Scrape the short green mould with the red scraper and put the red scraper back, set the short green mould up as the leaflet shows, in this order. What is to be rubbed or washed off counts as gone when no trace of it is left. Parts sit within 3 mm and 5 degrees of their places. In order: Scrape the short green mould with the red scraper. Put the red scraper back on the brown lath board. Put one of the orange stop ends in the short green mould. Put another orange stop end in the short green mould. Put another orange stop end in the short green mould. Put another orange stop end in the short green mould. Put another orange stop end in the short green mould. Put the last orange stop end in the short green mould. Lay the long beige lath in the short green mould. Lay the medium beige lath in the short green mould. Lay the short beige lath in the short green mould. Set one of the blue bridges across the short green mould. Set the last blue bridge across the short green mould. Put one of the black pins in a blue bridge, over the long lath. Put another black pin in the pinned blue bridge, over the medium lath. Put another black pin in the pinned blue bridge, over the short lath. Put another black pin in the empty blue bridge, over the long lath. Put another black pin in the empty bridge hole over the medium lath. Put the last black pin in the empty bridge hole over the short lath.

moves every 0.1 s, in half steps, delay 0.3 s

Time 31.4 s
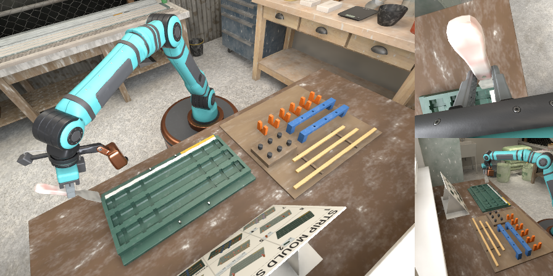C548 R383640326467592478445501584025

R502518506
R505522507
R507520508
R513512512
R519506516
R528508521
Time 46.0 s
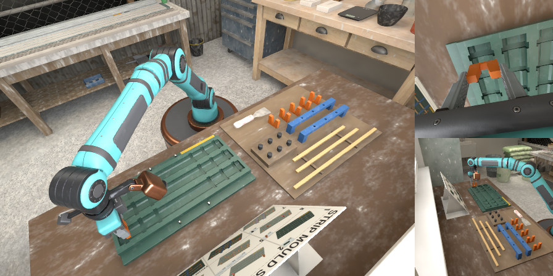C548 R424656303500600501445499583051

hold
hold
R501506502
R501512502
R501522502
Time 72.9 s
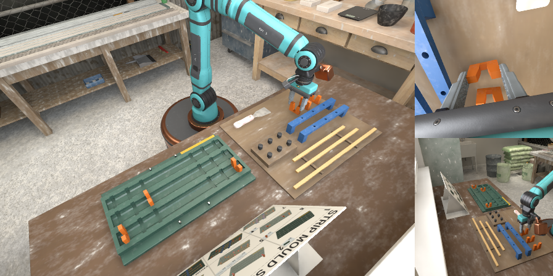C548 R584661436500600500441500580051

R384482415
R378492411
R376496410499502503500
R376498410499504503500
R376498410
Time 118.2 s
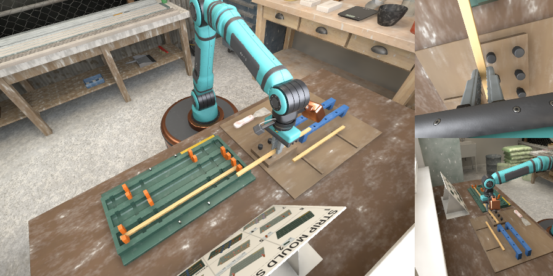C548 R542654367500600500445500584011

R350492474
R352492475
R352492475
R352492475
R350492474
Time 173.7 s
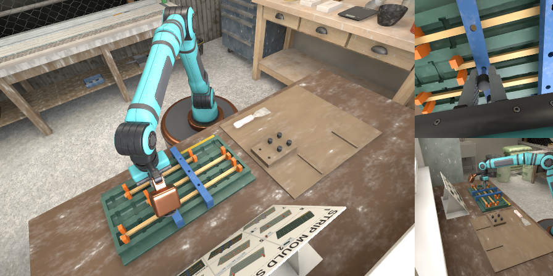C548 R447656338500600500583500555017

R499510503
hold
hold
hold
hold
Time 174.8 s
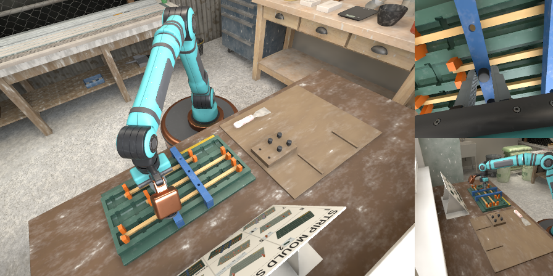C548 R447658337500600500583500555023

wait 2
R504468505500500500508
R513444510
R547432526
R582444545
R614468560
R628486567
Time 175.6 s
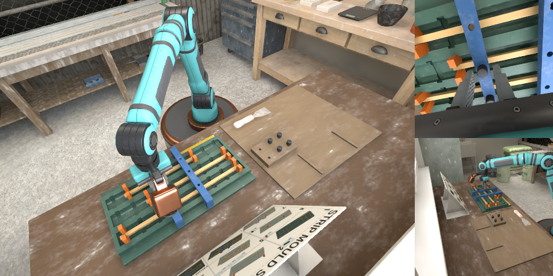C548 R449653338500600500583500555031

R633500569
R636504571
R639506572499500498500
R639506572
R637506572
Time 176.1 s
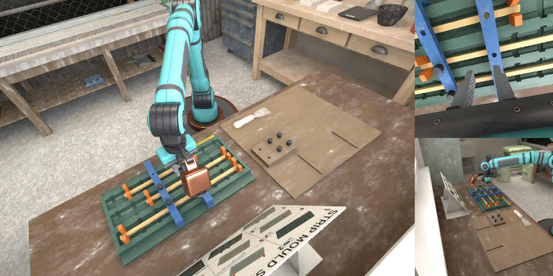C548 R469650349499600501583500555031

R636508571
R636508571
R638508570
R638508570
R639506572
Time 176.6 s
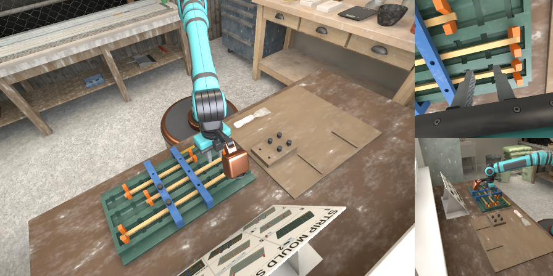C548 R496651362500600500583500555031

R638506570
R636508571
R636508571
R631506568
R617506561
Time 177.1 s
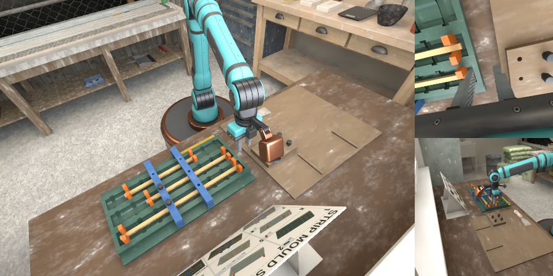C548 R524654376500600500583500555031

R595504550
R563502533
R533500519
hold
hold
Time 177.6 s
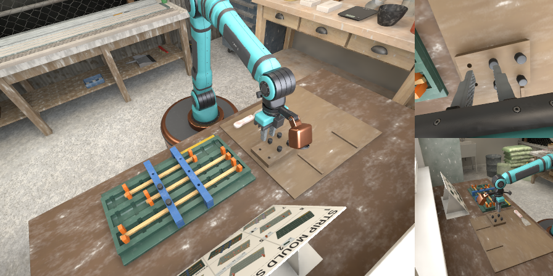C548 R545655386500600500583500555031

hold
hold
R499516503500500500503
R499534503
R499548503
R499548503
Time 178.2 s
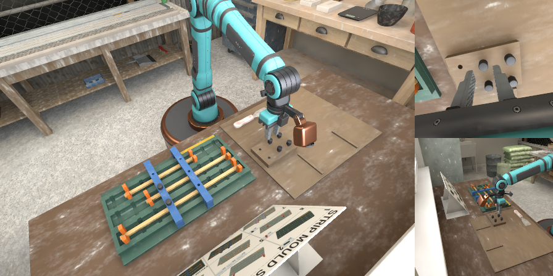C548 R547655388500600500583500555031

R499534503
R499518503
hold
hold
hold
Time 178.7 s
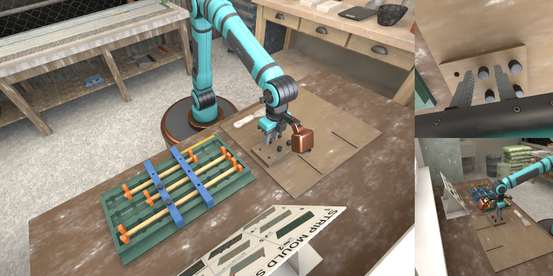C548 R547664388500600500583500555034

hold
R501498502500500500466
hold
hold
hold
hold
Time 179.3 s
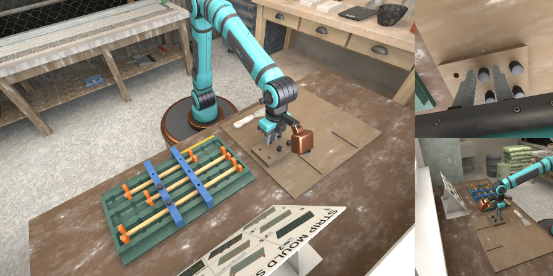C548 R547664388500600500583500555018

hold
R499488503
R499470503
R492444501
R482416499
R454410488
R417422475
R385448464
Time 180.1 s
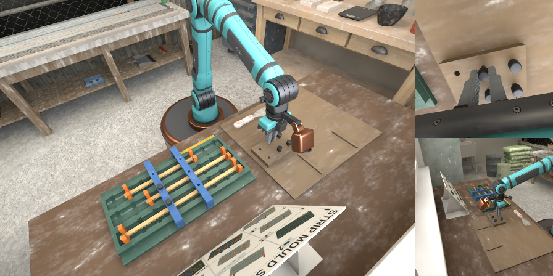C548 R547660388500600500583500555016

R362470456
R352482454
R350486452
R348488453
R348490455
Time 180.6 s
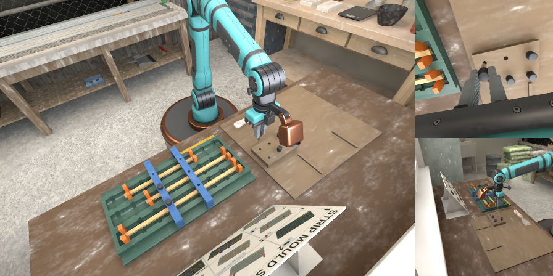C548 R529648382501600501583499555016

R348492455
R348492455
R348492453
R348490453
R348492453
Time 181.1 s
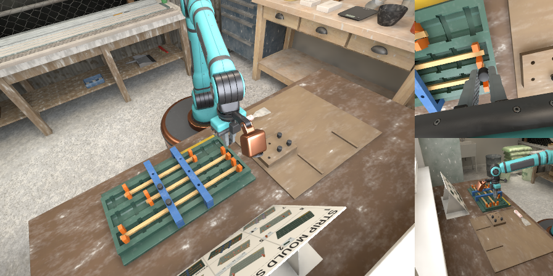C548 R501647372501600501583499555016

R348492453
R348492453
R348492453
R350494452
R353496455
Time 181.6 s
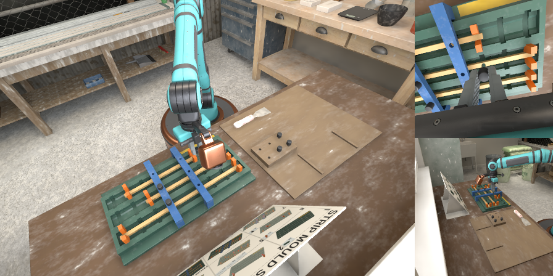C548 R475646364501600501583499555016

R368506460
R392520468
R427526480
R459520488
hold
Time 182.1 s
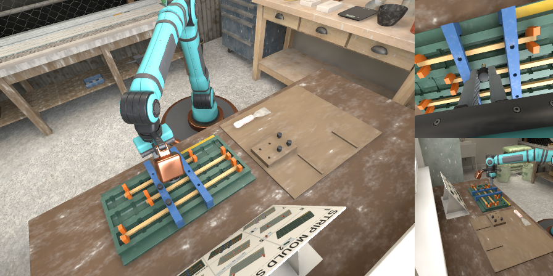C548 R445645354501600501583499555016

hold
hold
hold
R499504503
R499510503
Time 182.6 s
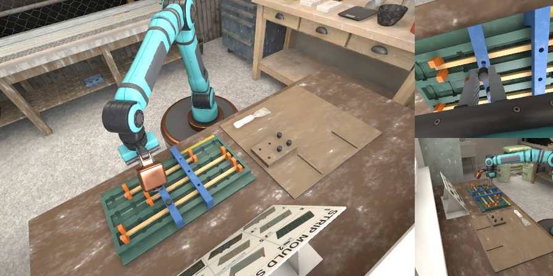C548 R438649352500600500583500555016

R498520501
R498526501
R499530503
R499532503
R499532503
R499530503498500501500
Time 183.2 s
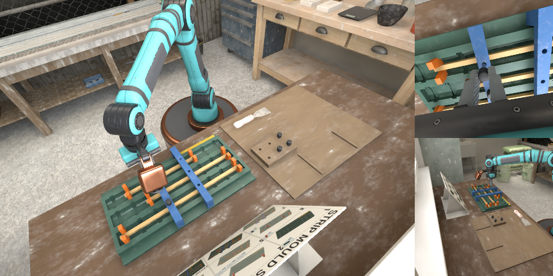C548 R437652351500600501583499555016

R499522503
R499512503
hold
hold
R501500502500500500514
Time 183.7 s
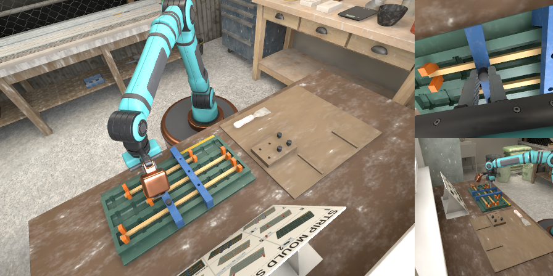C548 R437658352500600500583500555016

hold
hold
hold
R499492503
R499478503
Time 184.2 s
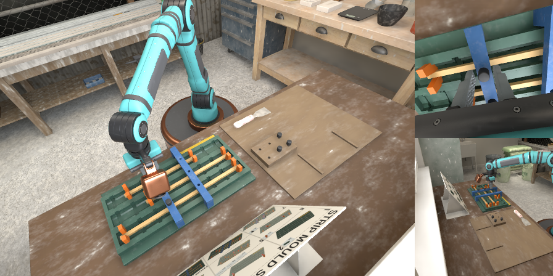C548 R437659351500600500583500555030

R503462503
R527446509
R558440516
R596452524
R621470529
R640490532
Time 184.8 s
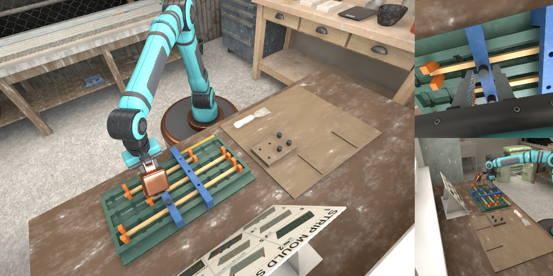C548 R439654352500600500583500555030

R647500534
R650504537
R650506537
R650506537
R650506535
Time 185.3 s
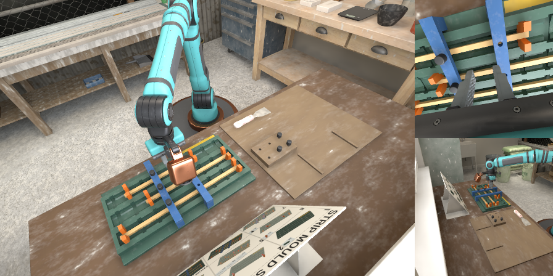C548 R463650357500600500583500555030

R650508535
R650506537
R652506536
R652506536
R652508536
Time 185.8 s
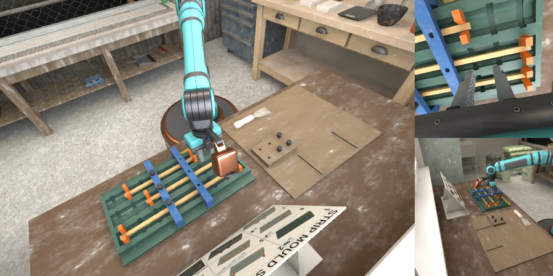C548 R489651363499600500583500555030

R650508535
R650508535
R650506535
R650506535
R645506535
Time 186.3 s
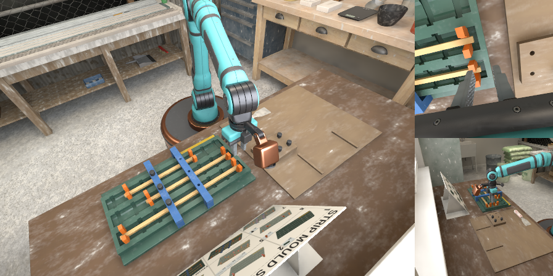C548 R517653369499600500583500555030

R628506530
R605506525
R569502517
hold
hold
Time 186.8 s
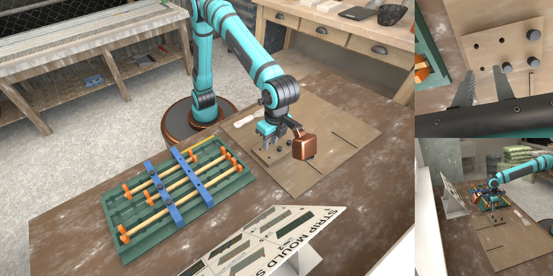C548 R548655376499600500583500555030

hold
hold
R501516502500500500504
R501534502
R501550502
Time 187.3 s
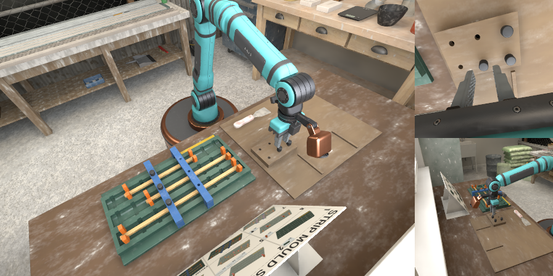C548 R554655377500600500583500555030

R501550502
R499536503
hold
hold
hold
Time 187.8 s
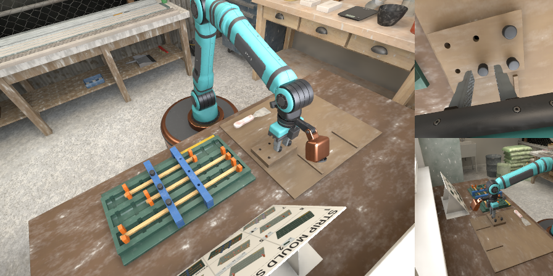C548 R554662377500600500583500555034

hold
R501496502500500500466
hold
hold
hold
hold
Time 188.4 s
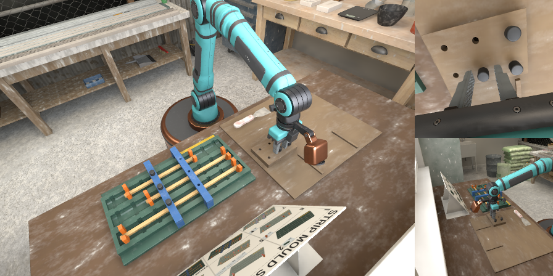C548 R554664377500600500583500555017

hold
R499488503
R499474503
R494448502
R488422498
R466414486
R434422468
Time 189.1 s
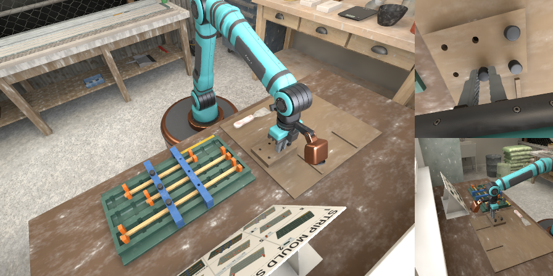C548 R554663377500600500583500555016

R401442451
R380462442
R370478438
R367486437
R366488435
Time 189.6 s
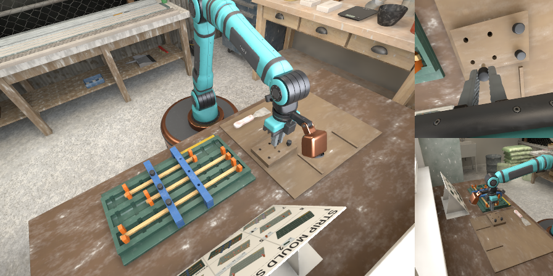C548 R547650373500600500583500555016

R366488435
R366490435
R366490435
R367490437
R367488437
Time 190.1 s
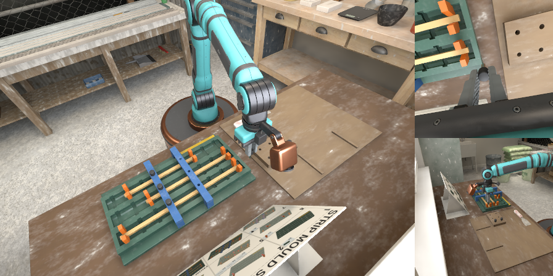C548 R522647361501600501583499555016

R369490436
R372496437
R385504445
R407518455
R437522471
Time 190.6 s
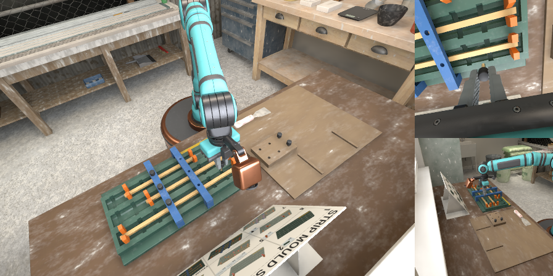C548 R494645347500600501583499555016

hold
R485508495
hold
hold
hold
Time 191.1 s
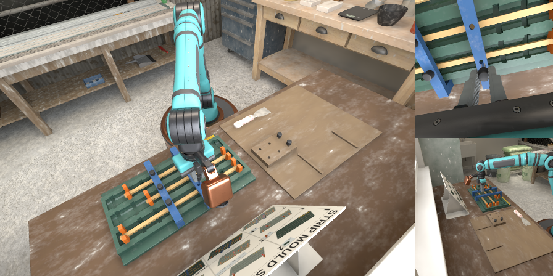C548 R480648339500600501583500555016

R499504503
R499514503
R499522503
R499528503
R499530503
R499530503
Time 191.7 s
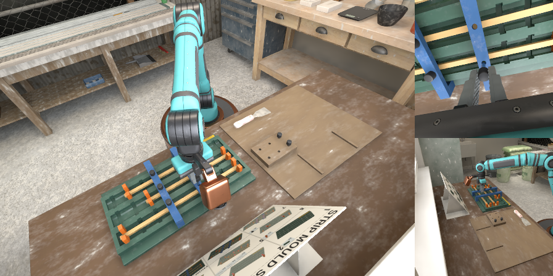C548 R479650339500600500583500555016

R501530502
R501528502
R501520502
hold
hold
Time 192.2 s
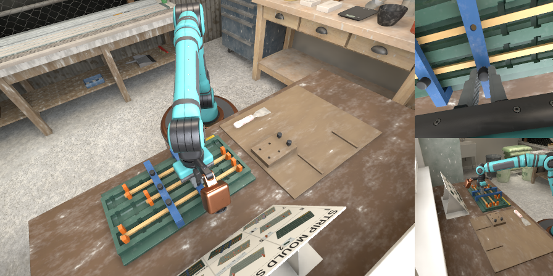C548 R479656339500600500583500555016

R499500503
hold
hold
R499500503500500500514
hold
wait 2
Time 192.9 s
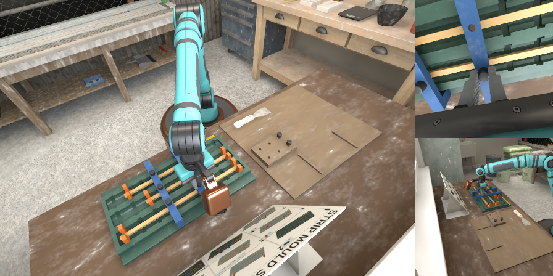C548 R479658339500600500583500555017

R501486502
R501470502
R513454510
R535440527
R565446549
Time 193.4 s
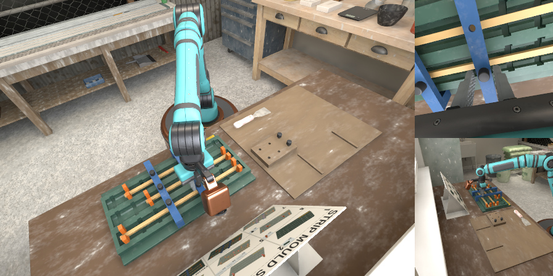C548 R479658339500600501583500555030

R592460569
R613482582
R622498589
R625506592
R625508592
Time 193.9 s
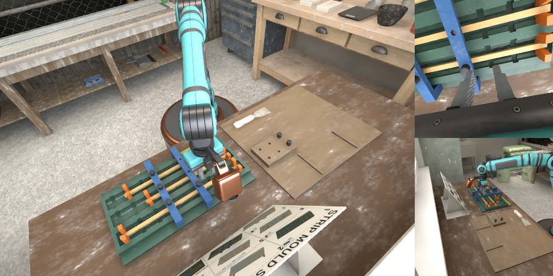C548 R491649347500600500583500555030

R625508592
R627508591
R627510591
R627510591499500498500
R627510591
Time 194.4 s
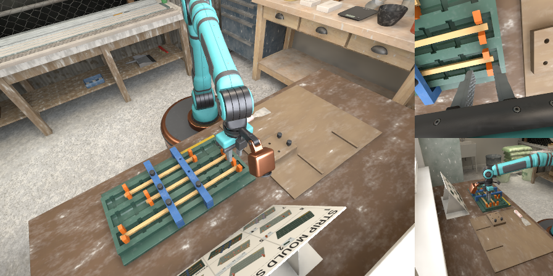C548 R512651362499600500583500555030

R626508594
R625508592
R624510590
R615508583
R600506572
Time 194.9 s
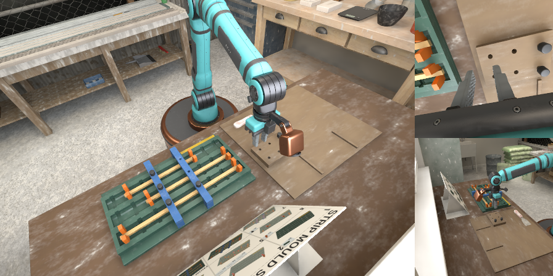C548 R537653380500600500583501555030

R574504555
R544502534
hold
hold
hold
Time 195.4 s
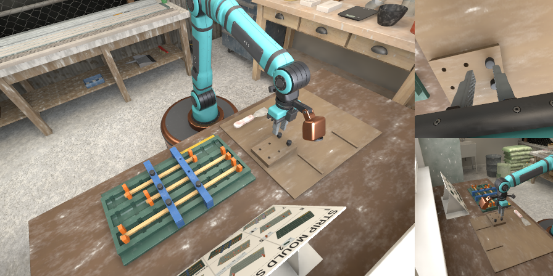C548 R557655394500600500583500555030

hold
R499516503500500500504
R499534503
R499548503
R499550503
R499534503
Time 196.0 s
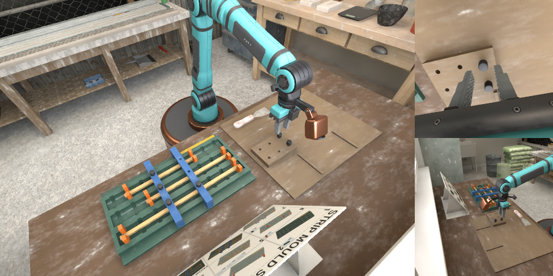C548 R558657395500600500583500555034

R499518503
hold
hold
hold
R499498503500500500466
